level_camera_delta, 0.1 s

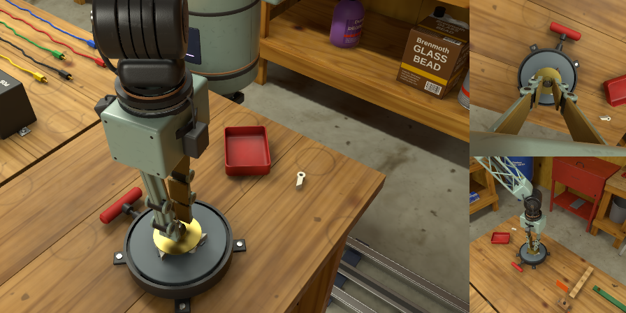R -96 564 435, 0 100 0, 43 0 90, 26. Camera 660, 0 70 71, 100 1 0

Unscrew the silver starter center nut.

R500500500500535500500
